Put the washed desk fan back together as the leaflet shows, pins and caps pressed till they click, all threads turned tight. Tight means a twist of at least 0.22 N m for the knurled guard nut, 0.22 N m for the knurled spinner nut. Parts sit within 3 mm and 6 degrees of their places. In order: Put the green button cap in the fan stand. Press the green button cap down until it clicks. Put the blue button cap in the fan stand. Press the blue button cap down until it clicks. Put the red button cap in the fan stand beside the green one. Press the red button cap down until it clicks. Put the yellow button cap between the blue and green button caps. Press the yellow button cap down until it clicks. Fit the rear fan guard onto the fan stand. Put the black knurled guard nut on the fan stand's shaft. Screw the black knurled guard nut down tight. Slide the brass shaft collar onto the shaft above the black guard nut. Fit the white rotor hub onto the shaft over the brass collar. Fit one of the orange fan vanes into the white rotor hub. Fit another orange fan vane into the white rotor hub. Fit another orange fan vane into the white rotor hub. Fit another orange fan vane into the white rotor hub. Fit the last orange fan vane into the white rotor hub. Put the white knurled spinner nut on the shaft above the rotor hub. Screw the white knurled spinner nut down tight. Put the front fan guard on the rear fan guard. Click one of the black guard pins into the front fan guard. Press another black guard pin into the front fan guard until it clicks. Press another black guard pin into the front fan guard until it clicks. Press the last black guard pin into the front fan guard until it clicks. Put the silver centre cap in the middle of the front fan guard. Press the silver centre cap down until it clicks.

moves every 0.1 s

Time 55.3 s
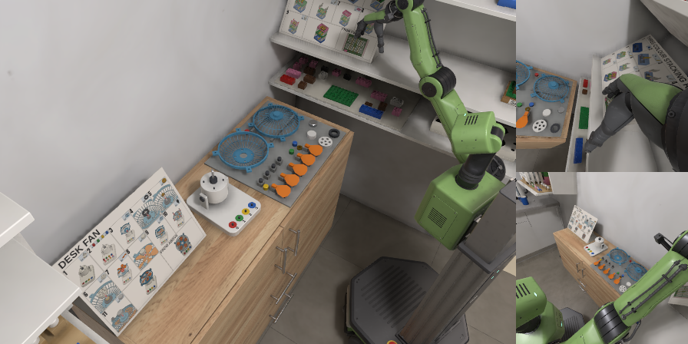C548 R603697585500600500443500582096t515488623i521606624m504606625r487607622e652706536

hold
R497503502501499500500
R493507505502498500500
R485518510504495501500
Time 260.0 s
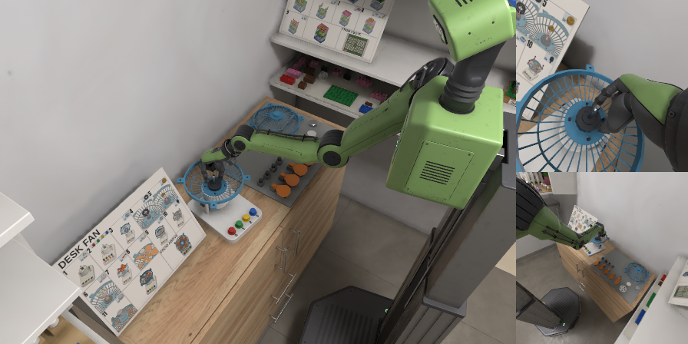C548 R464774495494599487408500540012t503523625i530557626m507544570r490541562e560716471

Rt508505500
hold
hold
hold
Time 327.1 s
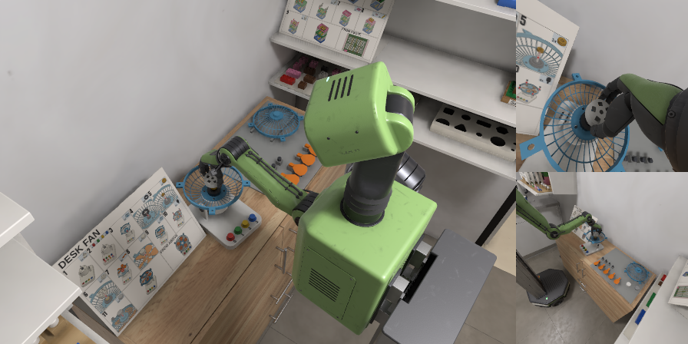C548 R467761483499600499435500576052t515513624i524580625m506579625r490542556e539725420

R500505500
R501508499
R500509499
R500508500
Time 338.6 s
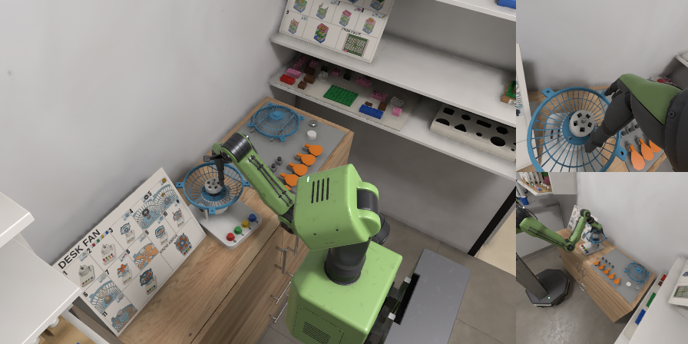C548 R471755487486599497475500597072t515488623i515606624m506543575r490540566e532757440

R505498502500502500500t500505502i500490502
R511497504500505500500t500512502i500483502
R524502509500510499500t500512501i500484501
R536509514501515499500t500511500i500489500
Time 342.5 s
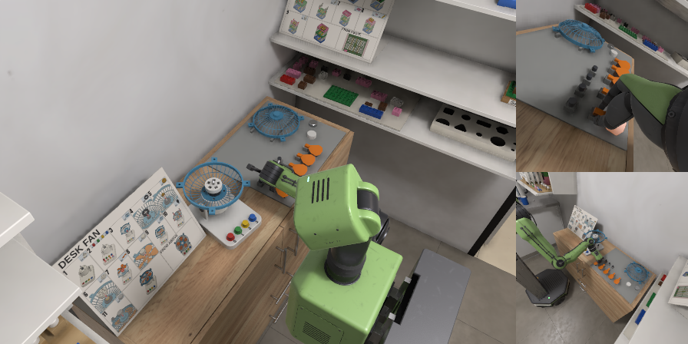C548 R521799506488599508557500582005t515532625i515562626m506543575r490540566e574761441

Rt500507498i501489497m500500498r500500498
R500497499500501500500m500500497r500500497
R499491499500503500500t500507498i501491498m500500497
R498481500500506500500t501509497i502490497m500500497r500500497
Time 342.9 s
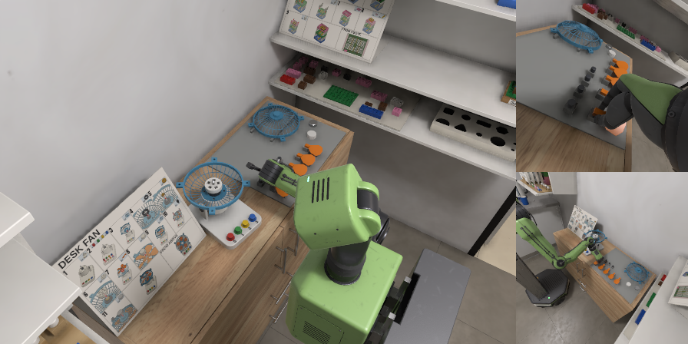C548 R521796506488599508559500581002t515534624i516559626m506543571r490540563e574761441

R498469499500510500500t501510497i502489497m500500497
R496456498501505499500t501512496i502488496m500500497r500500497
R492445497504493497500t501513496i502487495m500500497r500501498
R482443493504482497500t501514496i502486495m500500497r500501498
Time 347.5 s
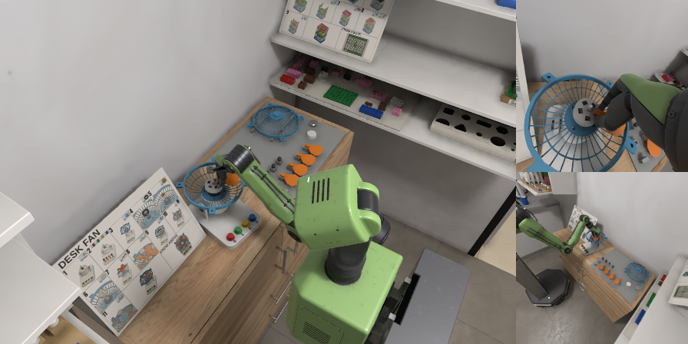C548 R473765485487599496475500597008t515531624i515562625m506545563r490543556e537763436

Rt500491500i499509500m500500505r500497507
Rt500495500m500500504r500498506
Rt500501500i500499500m500500507r500499504
R500499499t500503500r500500503
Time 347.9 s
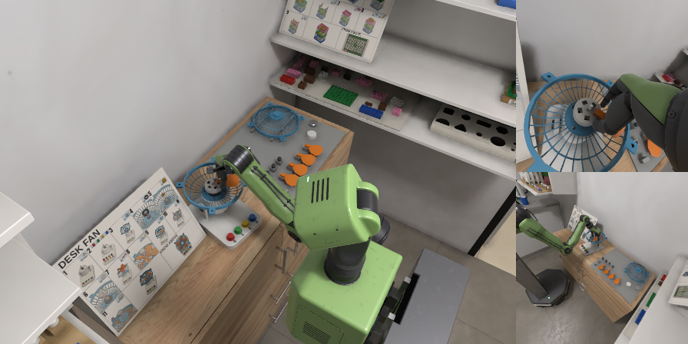C548 R473765485487599496475501597019t515523624i514571625m506544568r490540563e538763436

Rm500500505
R500498498498502500500i500498500
R499496497493506498500
R499495495490508498500
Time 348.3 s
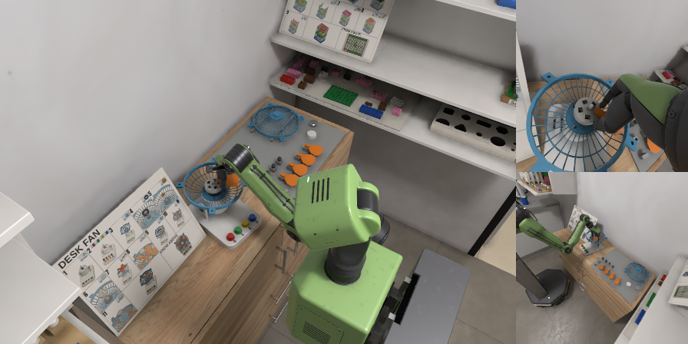C548 R473765484488599492478505598015t515526624i515568625m506543574r490540566e536762437

R501497493491508498500
R503499492495506499500
R504499492498502500500
R504499492
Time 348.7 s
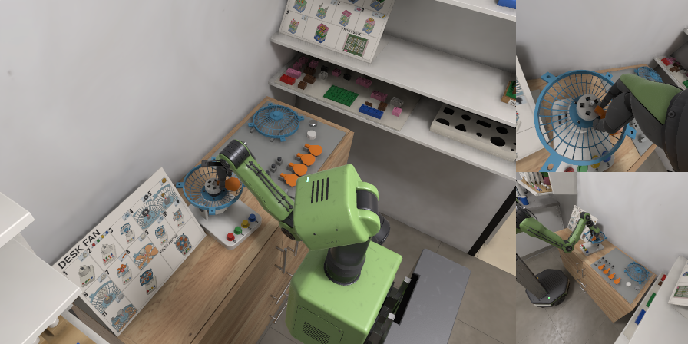C548 R473764481488598485487513598015t515526624i515568625m506543574r490540566e533760437

R503500492500498500500
R501501493
R501500494500498500500
R501498496501498500500
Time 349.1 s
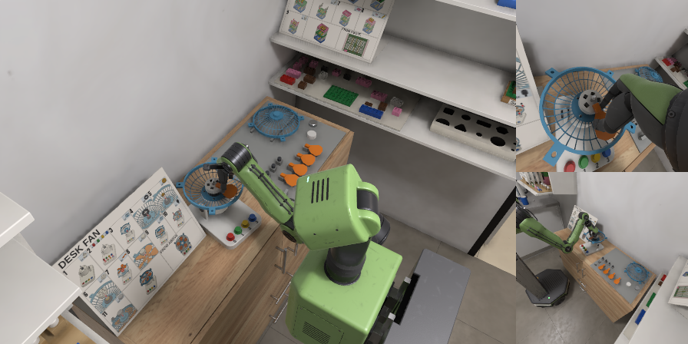C548 R474764478488598485484513598015t515526624i515568625m506543574r490540566e534762436

R501494499502498501500
R500490500503498501500
R500486500504497501500
R502480503506497502500
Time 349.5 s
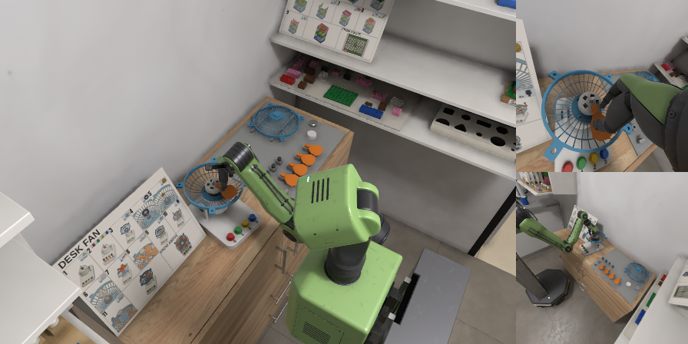C548 R475761478488598488481510598015t515526624i515568625m506543574r490540566e534761436

R507475507508497502500
R515481515508502500500
R525498524504509498500
R533515532500516495500
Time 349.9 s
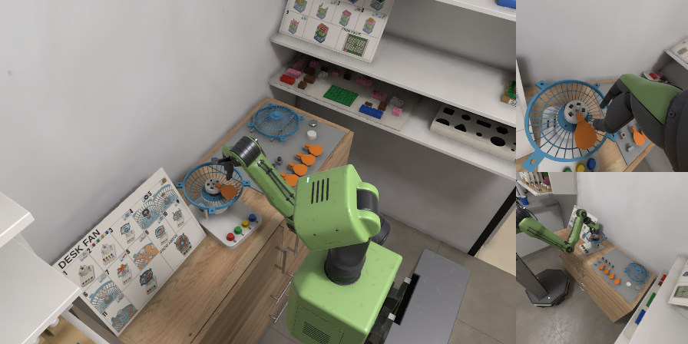C548 R481753484487599498484499599015t515526624i515568625m506543574r490540566e538759442

R539525536497521493500
R543528537497523493500
R547527535498524492500
R549523534499523493500
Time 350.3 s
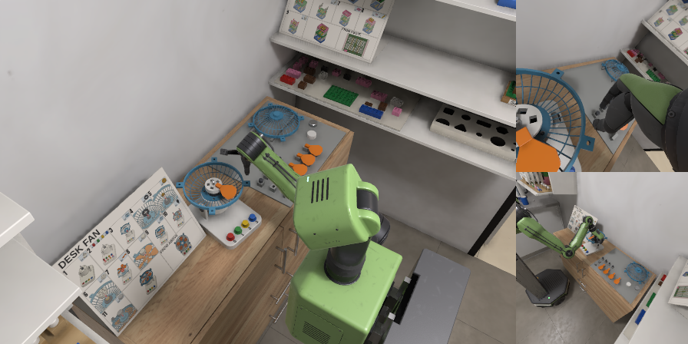C548 R498764499497600497517503599015t515526624i515568625m506543574r490540566e551756448

R552521533500523493500
R553519531501524493500
R554520529502525494500
R549525525502526496500
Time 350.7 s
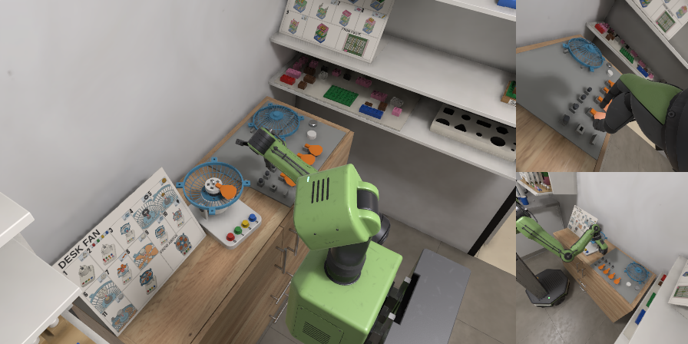C548 R520773512505600497550500586015t515526624i515568625m506543574r490540566e562752453

R539533519500526498500
R526533512499522500500
R513526504499514501500
R505515500500507501500
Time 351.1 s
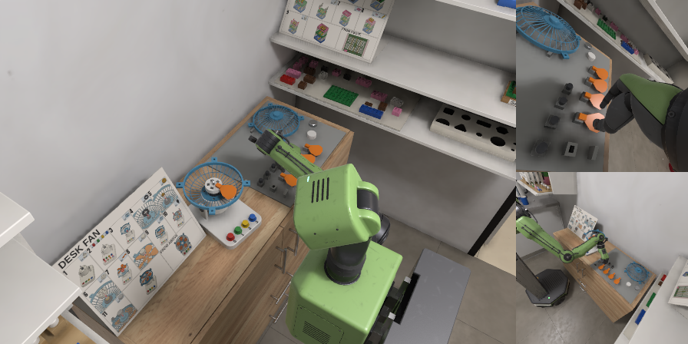C548 R532786518505600495574500567015t515526624i515568625m506543574r490540566e564752453

R502506499
hold
R500500499500500500500
hold
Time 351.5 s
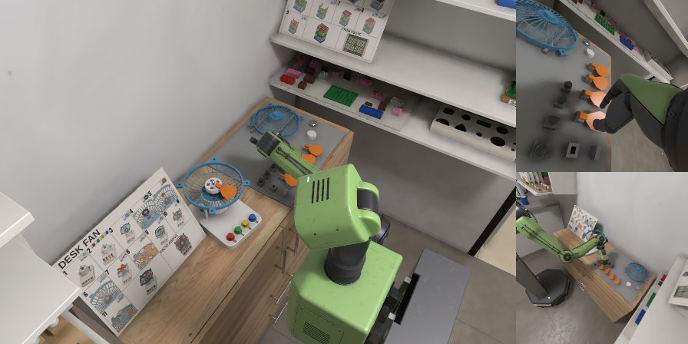C548 R533788518505600495576500565015t515526624i515568625m506543574r490540566e564752452

R498502501500497500500t500501500i500499500
R495505503500491500500t500506499i501493499m500500499r500500499
R493510504500488500500t500501500i500498500m500500501r500500501
R493513504500488500500t500507498i501493498m500500499r500500499
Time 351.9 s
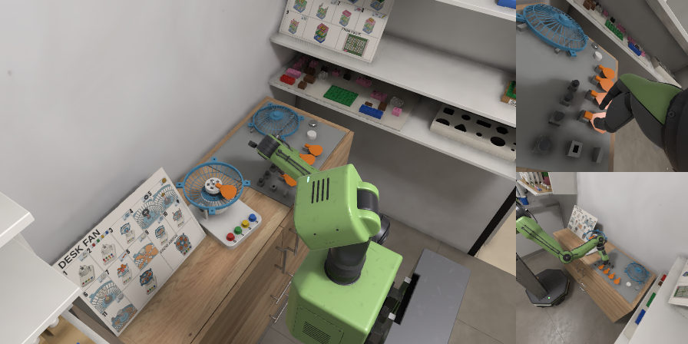C548 R531791519505600495567500574010t515529624i515564625m506543574r490540566e565753452

R496515503500490500500t500498501i500503501m500500501r500500501
R498516501500493500500
R499515500500495500500i499504501
R499512499501496500500
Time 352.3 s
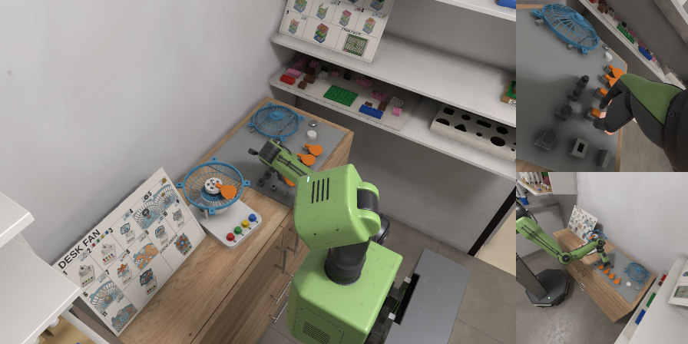C548 R530797520506600496559500581013t515527625i515566625m507543574r490540566e566755450

R500508499501497500500
hold
R499501500500500500500
R499500500
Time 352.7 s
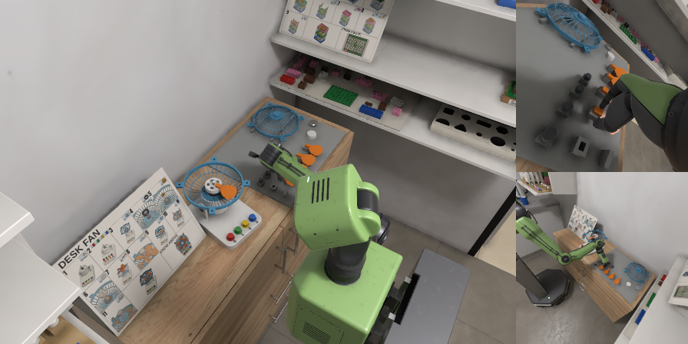C548 R530799519506600496558500582013t515527625i515566625m507543574r490540566e567756449

hold
Rt500507500i500496500
hold
Ri501495500
Rt500505500i500499500
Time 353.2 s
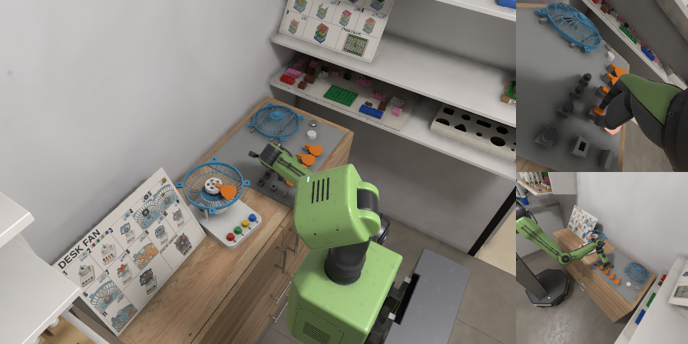C548 R530799519506600496558500582006t515532625i515564626m507543574r490540566e567756449

Rt500504499i500496499r500500499
Rt501507498i501492498m500500498r500500498
R500497500500501500500m500500497r500500497
R500492499500503500500t500508498i501492498m500500497r500500497
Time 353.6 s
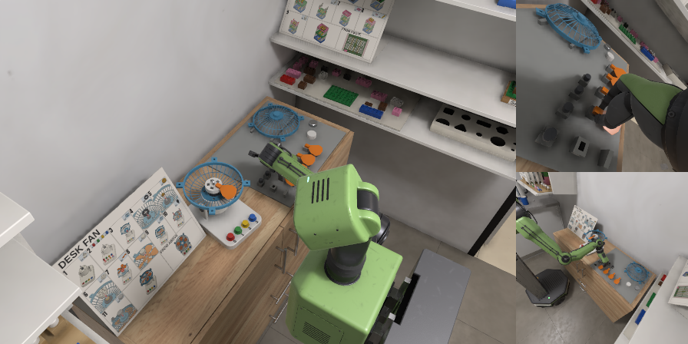C548 R530798519506600496559500581002t515535624i516561625m507543572r490540564e566755449

R500485497500504500500t500508498i501492498m500500497r500500497
R500479494501503499500t501510497i502491498m500500497
R496472487501498498500t501511497i502489497m500500497r500501498
R490464479500491497500t502513496i502488496m500500497r500501498
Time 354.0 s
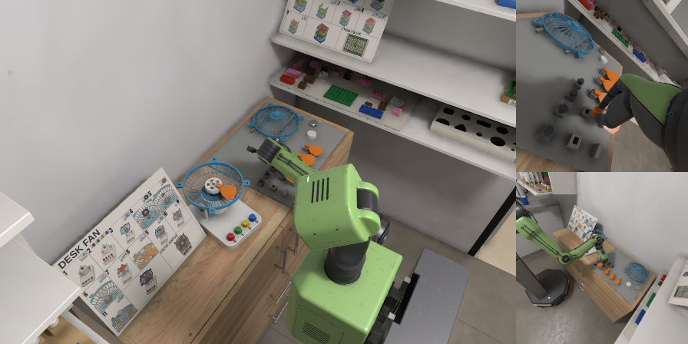C548 R529788515507600497559498581001t515536624i516560626m507544569r490541561e567754450

R481461473499484497500t502514495i502487495m500500497r500501498
R471464471498478498500t502515495i502485495m500500497r500501497
R464469472497474499500t502516494i502485494
R461472475498473500500t502517494i502483494m500501498r500501498
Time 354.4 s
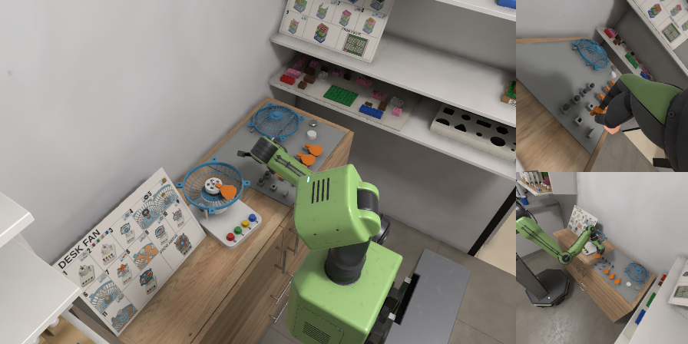C548 R517773504511599498529499596000t515537624i516560625m507544565r490542558e565755449

R461474478499472500500
R462473479500472499500m500501498r500501498
R465473479501473499500
R468473479502475499500
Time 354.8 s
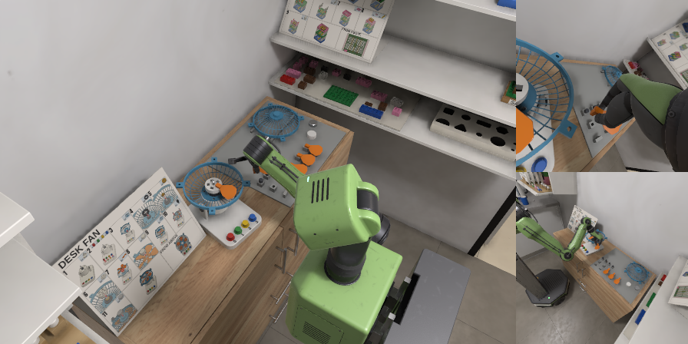C548 R502762495511599503490498599001t515536624i516560625m507545563r490543556e556757448

R475476482503479499500
R483483487503485499500
R490491493502492500500
hold
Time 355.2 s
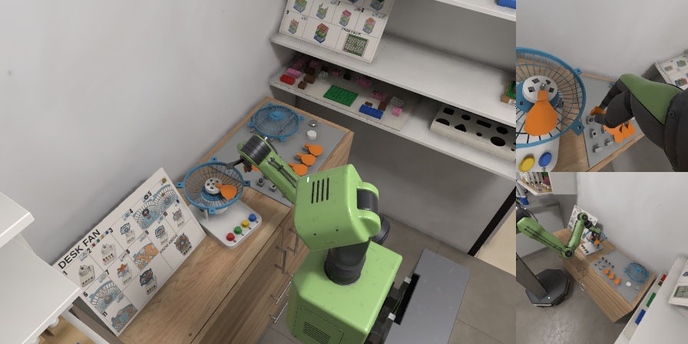C548 R495755491511599509471494595001t515536624i516560625m507545563r490543556e550758446

R499499499500499500500
hold
hold
B500500495
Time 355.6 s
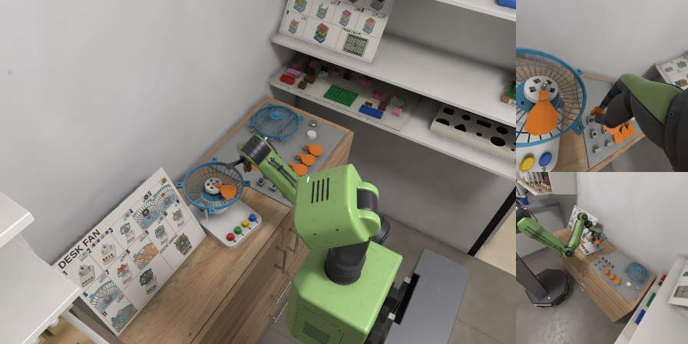C548 R495755491511599509470495595001t515536624i516560625m507545563r490543556e549758446

B500500481
B500500464
R501500501 B500500455
B500500460
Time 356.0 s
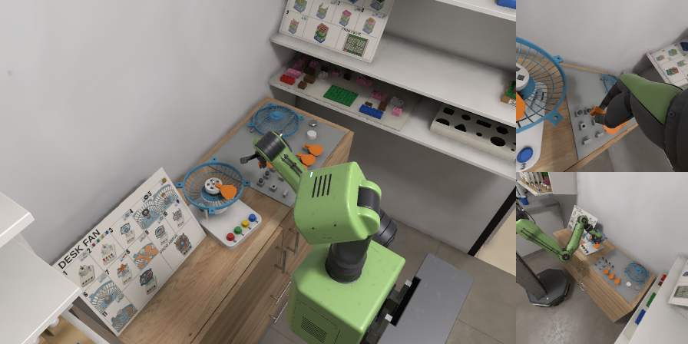C548 R508755495512599508479495598001t515536624i516560625m507545563r490543556e558758446

B500500478
hold
hold
hold
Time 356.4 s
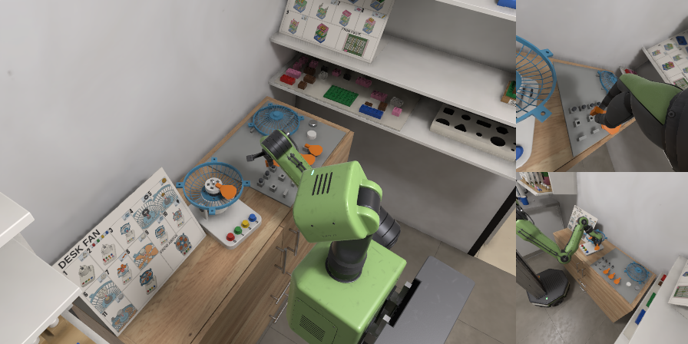C548 R514755497512599508483495598001t515536624i516560625m507545563r490543556e562758445

hold
hold
hold
R495497499501497500500
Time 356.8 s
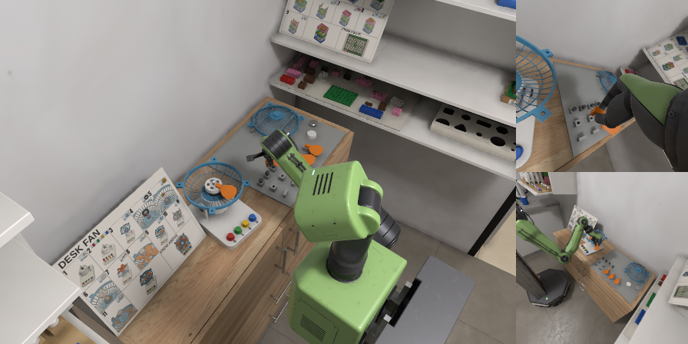C548 R514755497512599508482494598001t515536624i516560625m507545563r490543556e562758446

R488496498501493500500
R474498496499489500500
R460503494497485501500
R450506492496482501500
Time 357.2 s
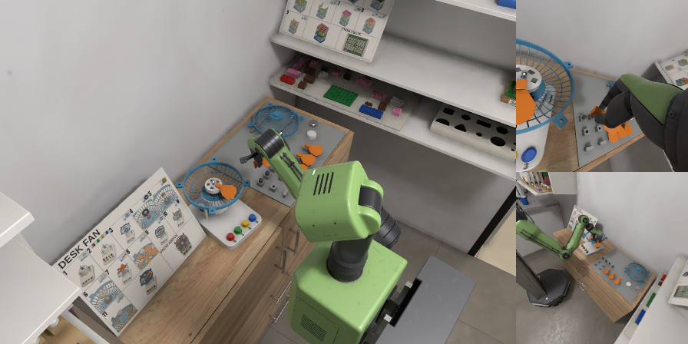C548 R501755495510599508465496593001t515536624i516560625m507545563r490543556e553759444

R444508489496481501500
R443506486496480502500
R446504483497482502500
R455502484498485502500
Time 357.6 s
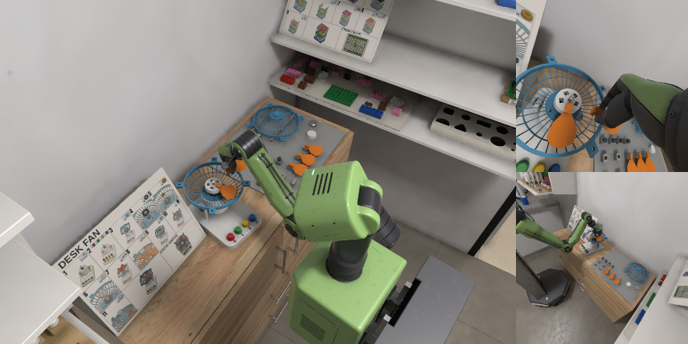C548 R478758489507600504441501581001t515536624i516560625m507545563r490543556e536758437

R467501487499489502500
R481504492500493501500
R492507497
R498506499
